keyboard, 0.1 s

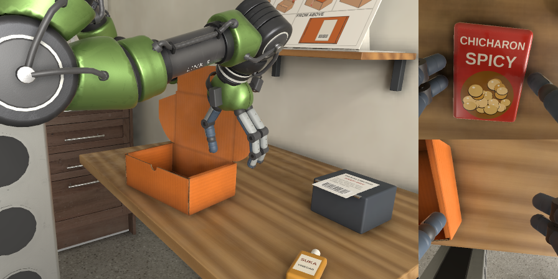R 52 194 638, 12 99 12, 73 0 -68, 86, tips 0 -52 146, 12 51 147, -12 51 147. L -13 316 1184, 11 99 8, 56 0 -83, 80, tips 0 49 146, 12 -49 147, -12 -48 147. Base. Camera 1135, 1 26 97, 100 -3 0

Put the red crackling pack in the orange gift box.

L> z4
